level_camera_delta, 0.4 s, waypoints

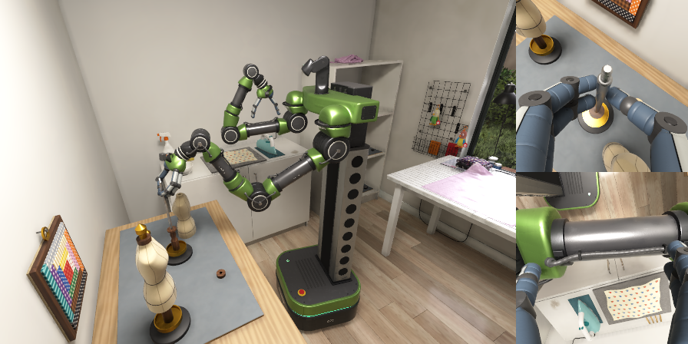R 28 316 1404, 0 100 0, -98 0 -21, 126, tips 0 -75 146, 12 74 147, -12 74 147. L -368 448 797, -36 72 -60, -86 0 51, 8, tips 0 13 144, 12 -12 146, -12 -13 146. Base. Camera 1599, -2 43 90, 100 5 0

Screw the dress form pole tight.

R500500500500500500500 L497499501498406499505t500503502i500497501m500499501 B500500500
